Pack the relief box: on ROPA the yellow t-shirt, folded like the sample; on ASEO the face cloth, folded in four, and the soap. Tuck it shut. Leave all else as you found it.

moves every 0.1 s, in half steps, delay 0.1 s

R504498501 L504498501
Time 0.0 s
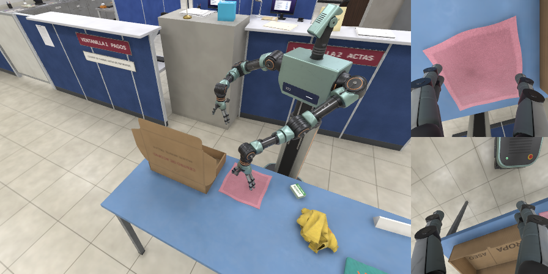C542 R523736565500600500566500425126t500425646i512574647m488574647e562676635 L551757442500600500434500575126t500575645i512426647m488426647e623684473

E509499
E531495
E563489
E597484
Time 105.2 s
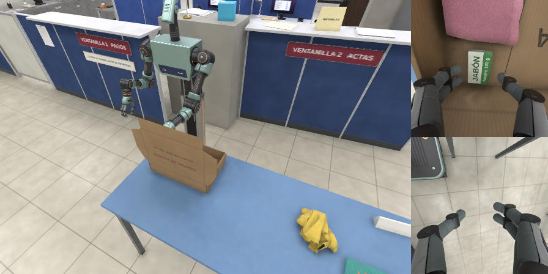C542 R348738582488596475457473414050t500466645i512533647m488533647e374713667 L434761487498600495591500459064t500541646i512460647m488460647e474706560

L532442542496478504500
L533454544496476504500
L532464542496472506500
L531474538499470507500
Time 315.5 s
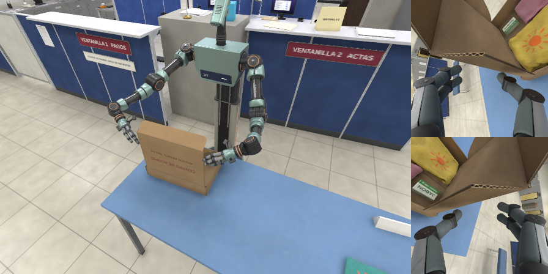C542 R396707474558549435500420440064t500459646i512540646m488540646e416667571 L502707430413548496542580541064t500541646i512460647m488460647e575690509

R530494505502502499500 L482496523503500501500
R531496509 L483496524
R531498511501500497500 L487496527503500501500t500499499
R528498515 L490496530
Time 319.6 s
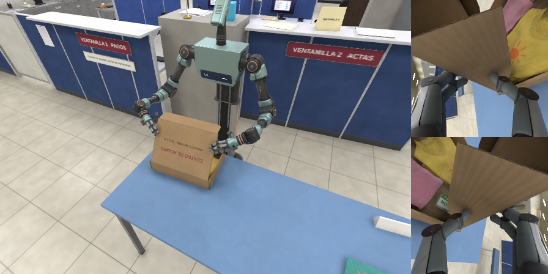C542 R418724507556543429504413451038t500473645i512530647m488527646e427706616 L510724468410543491539587531042t500529645i512469646m488471647e601708542

R509516518495500503500 L506514520495498503500
R509516518492500502500 L506514520493500504500
R509514518492500502500i500498500 L507514519493500504500
R507510514m500501500 L505510513
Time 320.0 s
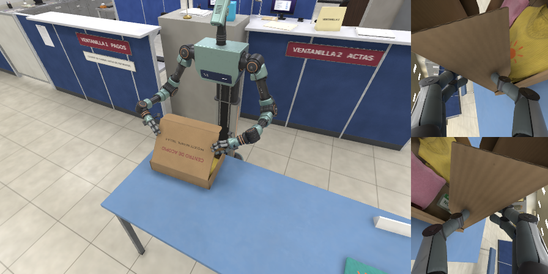C542 R420727511555541427506411455037t500473646i512529647m488526646e428707621 L512728472410541489537589527043t500530645i512469646m488471647e604709547

L502502508
R503500501t500500499
hold
L499498503
R502506504496502502500t500499500i500499499m500501500 L503504505497500504500i500501500
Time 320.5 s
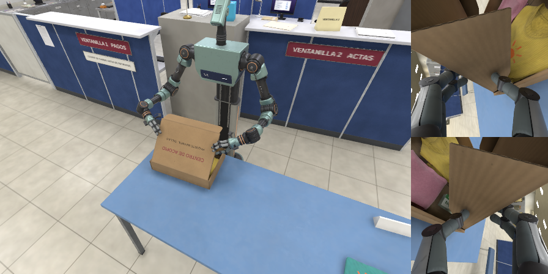C542 R420728512555540427506411456038t500473645i512529647m488527646e429707623 L512728473410541488537589527043t500530645i512469646m488471647e605709549

R501512511492502502500t500497500i500501499m500503500 L505510509494500505500t500501501i500500501m500499500
R503516514490500503500t500495500i500502499m500504500 L506514512491500505500t500503501i500499500m500498500
R505516513491500505500t500495501i500502500 L506514512491500505500
R505516513491500505500t500496501 L505516513491500505500
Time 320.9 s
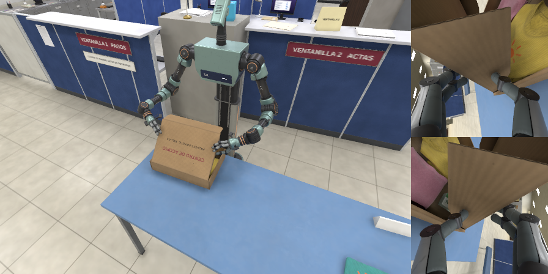C542 R420730513554538425507409459043t500470645i512531646m488529646e430708626 L513730474409538486535591523044t500531645i512468647m488470647e606709551

R506514515490500503500 L506516515491500505500t500502500
R507516514492500502500m500501500 L506514515491500505500
R506514512492500502500t500499500i500499500 L506516515491500505500i500502500
R505508509495500503500 L503510510
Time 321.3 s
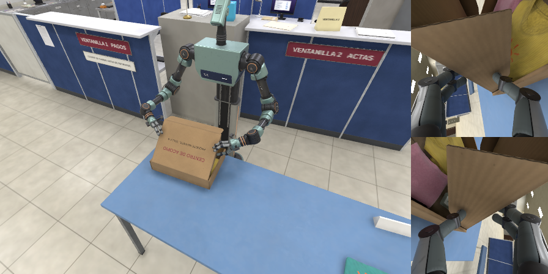C542 R421734516553535422510407465048t500467646i512533647m488531646e431708630 L514734477408535484532593517048t500533646i512467647m488469647e608709555

R505502504496500502500i500498500
Li500503499
hold
R501500502t500501500
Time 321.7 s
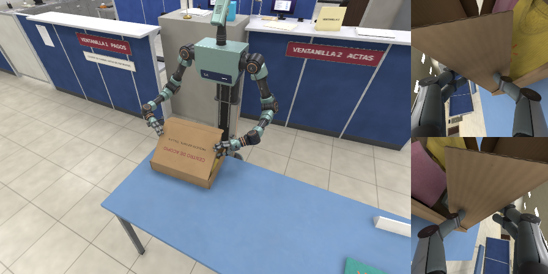C542 R422735517552533421511406468049t500466646i512532647m488531646e432709631 L515735478407533483531594515048t500534645i512468647m488469647e608709557

R505504506498500501500 L502504504496502502500t500499500
R508510512495502503500 L505510504495502503500
R509516513492502502500t500502500 L507516505493502504500i500503500
R509518513492502502500 L507518505491502505500
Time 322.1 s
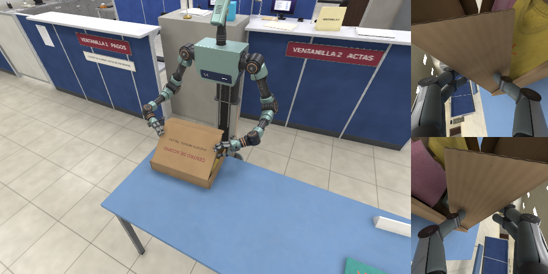C542 R422737518551532420512405470049t500466646i512532647m488531646e433709632 L515737478407532483530595512048t500534645i512468646m488469647e608709557

R511518512493502504500i500498499 L505518504491502505500
R511516512493502504500 L504516503493502504500t500498500
R511518512492502502500 L505518502493502504500
R510520511492504502500 L505518502491502505500
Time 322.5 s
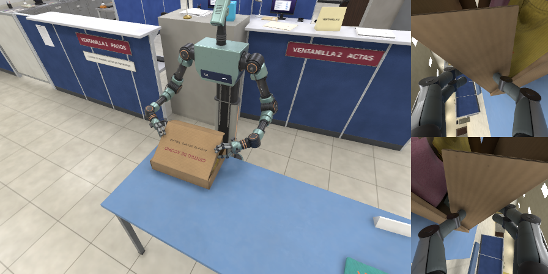C542 R424741521549529418514404475048t500467646i512532646m488531646e435710635 L516741479406529483528596506047t500533645i512469647m488469647e607710558

R512518510493504504500t500502500 L503518501491504505500
R512518510493502504500i500497500 L504518498493504504500
R512520510492502502500 L504518498495502503500i500501500
R512520510494504501500 L504516498495502503500
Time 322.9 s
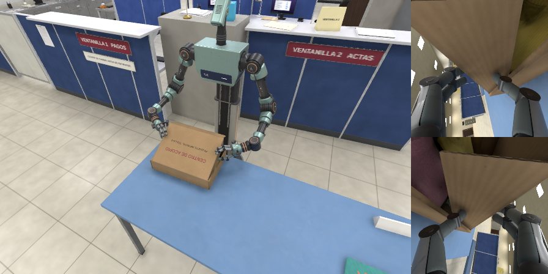C542 R425745522547526415516403480047t500468646i512532646m488531646e438711638 L517745478405525484525597500046t500532645i512470647m488469647e605710558

R510512506t500501499 L502510499
R506504504 Li500499500
hold
hold
Ri500496500 L516478492t500497500i500503500m500503500
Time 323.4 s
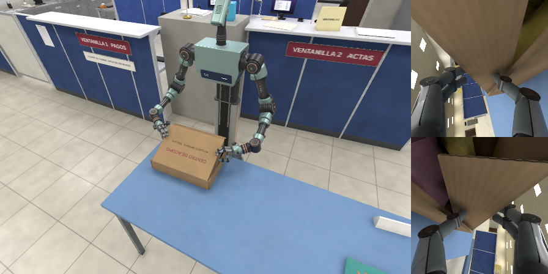C542 R426747523545524414516403481047t500468645i512532646m488531646e440711639 L518747478404524484525597498046t500532645i512470647m488469647e604711557

Rt500501500 L528456485503500501500t500495500i500505500m500505500
L523450488513498495500t500495500m500505500
L508458494526494489500t500495500i500505500m500505500
L495464494531492486500t500495500i500505500m500505500
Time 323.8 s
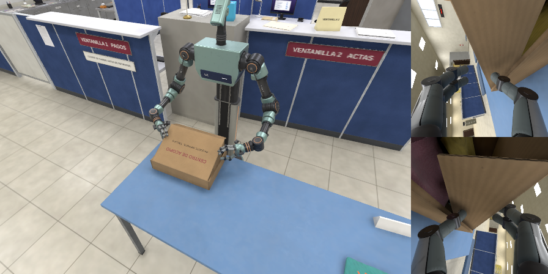C542 R427747523545524414516403481047t500468645i512532647m488531646e440711639 L521740476405526485526597502038t500528645i512473647m488473647e610708555

L489466492531492486500t500495500i500505500m500505500
Rt500501501 L486470491531492486500t500495500i500505500m500505500
Ri500495500 L487476488531492486500t500495500i500505500m500505500
L487482488531492486500t500495500i500505500m500505500
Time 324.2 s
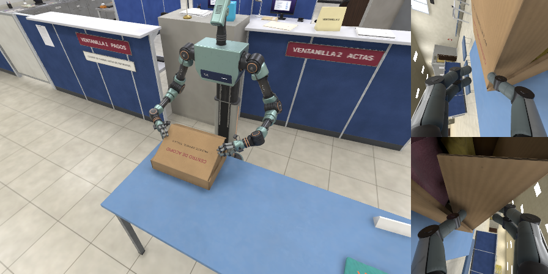C542 R427747523545524414516403481047t500468645i512532647m488531646e440711639 L519734474409539487535590525027t500523645i512478646m488478647e611706551

Ri500495499 L483488489532492488500t500495500i500505500m500505500
L477494489532492488500t500495500i500505500m500505500
L470498493531492486500t500495500i500505500m500505500
R502500499498500501500 L460500496533492485500t500495500i500505500m500505500
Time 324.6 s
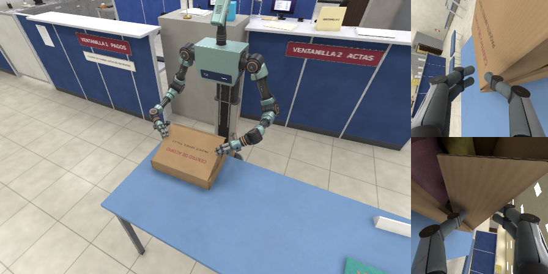C542 R427747524545524414516403481047t500467646i512532647m488531646e440711639 L516732471414550492541578547015t500517645i512484647m488484647e605708546

Rt500501499 L452502498531492486500t500495500i500505500m500505500
L444502500531492486500t500495500i500505500m500505500
R500498500 L440502501531492486500t500495500i500505500m500505500
L435502504531492486500t500495500i500505500m500505500
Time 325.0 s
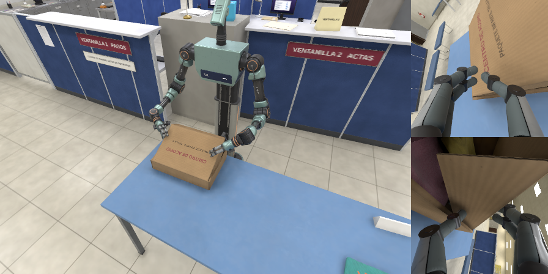C542 R427747523545524414516403481047t500467645i512532647m488531646e440711639 L506733471420559500545560566004t500511645i512490647m488489647e589711541

L435504504531492486500t500499500i500501500m500501500
L437506508531492486500t500496498i500503498m500504498
L435506509530492485500t500492496i500507497m500507497
L437510512527494486500t500487494i500510496m500510496
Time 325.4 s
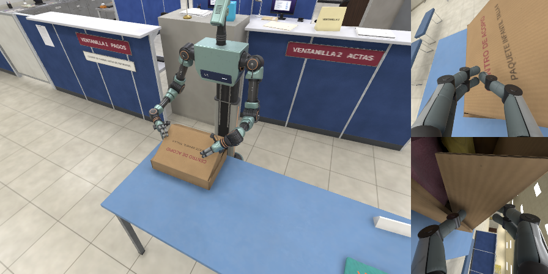C542 R426747523545524414516403481047t500467645i512531647m488531646e440711639 L492734472426566510545538580000t500507645i512493646m488493646e570710536

L438512514522496491500t500489495
L440518515519496493500t500496498i500503499m500503499
Rt500501500 L441522517514496493500t500501500i500500501m500500501
L440524519512496494500m500500501
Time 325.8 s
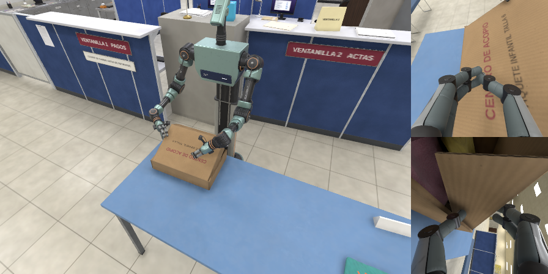C542 R426747523545524414516403482047t500467645i512531647m488531646e440711639 L478737474431569520545520587000t500503644i512496645m488496645e555706533

L440526519513496495500m500501500
L443530520513496495500t500498500i500501499m500501499
L449528519511496495500t500498500
Ri500496499 L469516514507498496500
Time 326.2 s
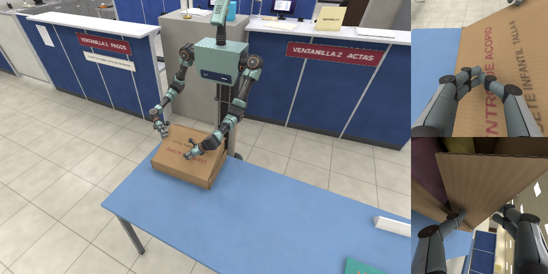C542 R426747523545524414516403482047t500467645i512531647m488531646e440711639 L465744479433570525543509590000t500505644i512496646m488496646e545702533

hold
hold
Rt500502501
hold
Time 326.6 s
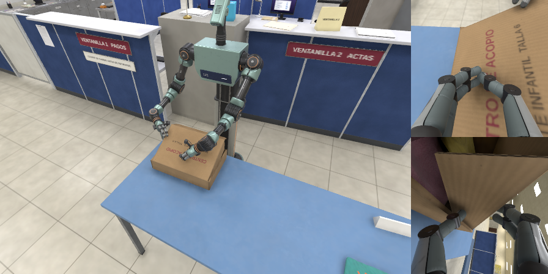C542 R426747523545524414516403482047t500467645i512531647m488531646e440711639 L461746480434570527542505590000t500504645i512495646m488495646e542700532

hold
hold
L504498498
Rt500501499
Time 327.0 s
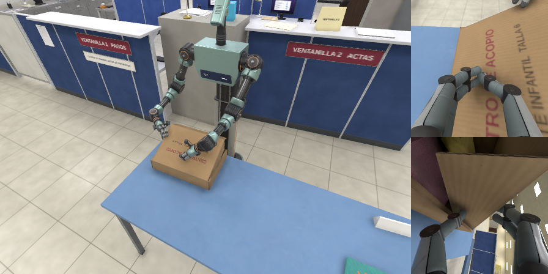C542 R426747523545524414516403481047t500468646i512531646m488531646e440711639 L461746480434570527542505590000t500504645i512495646m488495646e542700532

hold
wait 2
Ri500497499
L504502503
L505506504
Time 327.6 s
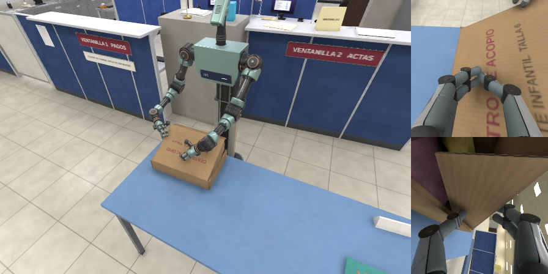C542 R426747523545524414516403482047t500467646i512531646m488531646e440711639 L461746480434570527542505590000t500504645i512495646m488495646e542700532

Ri500497500 L505508504
L505506504500498500500
L505508504
L505510506
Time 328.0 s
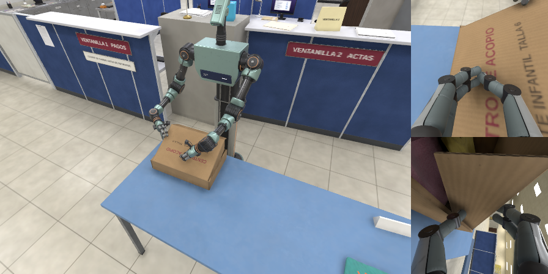C542 R426747523545524414516403481047t500467645i512531646m488531646e440711639 L461747480434570526542505591000t500504645i512495646m488495646e542701532

L503496501
Ri500501500
Ri500502500
R503498501i500502500
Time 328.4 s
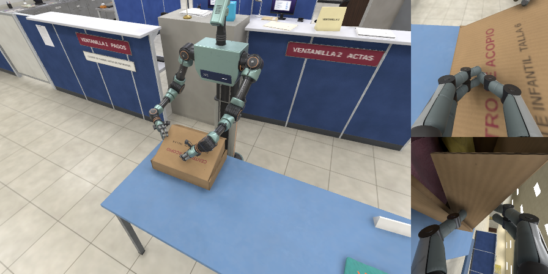C542 R426747523545524414516403482046t500468645i512530646m488531646e440711639 L461747480434570526542505591000t500504645i512495646m488495646e542701532

hold
hold
R483490515504500498500t500505500i500495500m500495500 L503498501
R469480532506500495500
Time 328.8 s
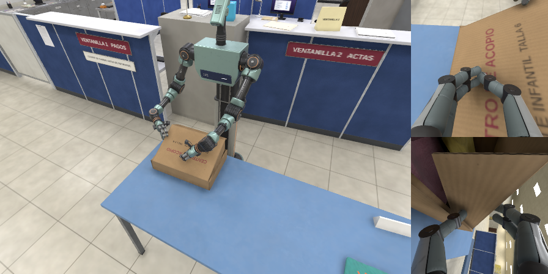C542 R426747524545524414516403481046t500469645i512531646m488531646e440711639 L461747480434570526542505591000t500504645i512495646m488495646e542701533

R476470546512502489500m500495500
R495466552520502483500t500504500i500495500m500495500
R509462556522502482500t500504500i500496500m500495500
R516464557520502483500t500504500i500496500m500495500
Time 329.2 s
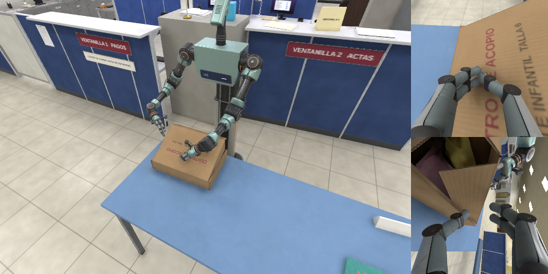C542 R422741533547530417507405470034t500474645i512525646m488525646e433705648 L461747480434570526542505591000t500504645i512495646m488495646e542701532

R521466559522500482500t500504500i500496500m500495500
R526468556522500482500t500504500i500496500m500495500
R533470555521502480500t500504500i500496500m500495500
R540474552519502481500t500504500i500496500m500495500
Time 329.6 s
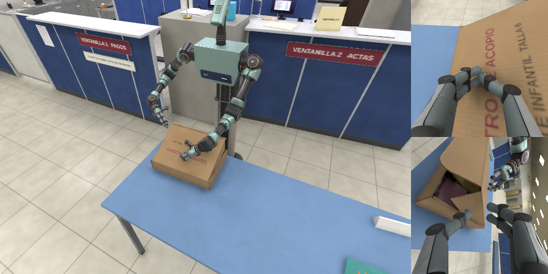C542 R426735546550537422494411455024t500479645i512520646m488519646e424693662 L461747480434570526542505591000t500504645i512495646m488495646e542701532

R550478544520500483500t500504500i500496500m500495500
R558482538519500484500t500504500i500496500m500495500
R563484531517500485500t500504500i500496500m500495500
R563484526516500487500t500504500i500496500m500495500
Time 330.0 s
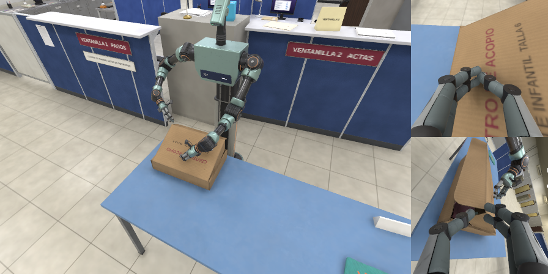C542 R437731555554541427483420442014t500484645i512516646m488514647e417679670 L461747480434570526542505591000t500504645i512495646m488495646e542701532

R565486521516502487500t500504500i500496500m500495500
R568488515517502485500t500504500i500496500m500495500
R571490502519500484500t500504500i500496500m500495500
R570492491519500484500t500504500i500495500m500495500
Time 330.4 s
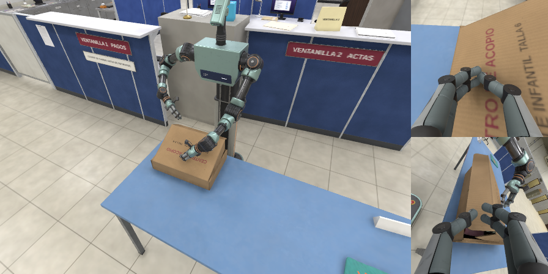C542 R451728558558544431474430433004t500489645i512511646m488508647e418676674 L461747480434570526542505591000t500504645i512495646m488495646e542701532

R567498481516500487500t500504500i500495500
R564504476512500492500t500504500i500495500
R564508472508500494500t500501500i500499500
R564512472508500494500t500505498i500497498m500495498
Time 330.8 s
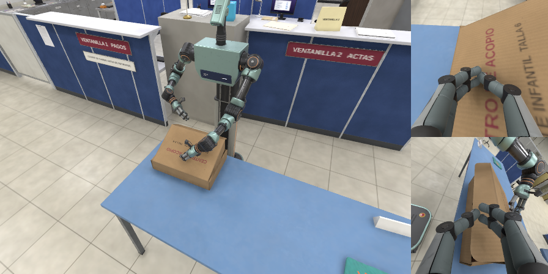C542 R465729554562545436468440427000t500493645i512506647m488505647e438695671 L461747480434570526542505591000t500504645i512495646m488495646e542701532

R564514472509500495500t500509496i500493497m500492497
R562516473507500496500t500512494i500491496m500490495
R561518471506500495500t500508496i500494498m500493497
R556518474506500495500t500501499i500500501m500499499
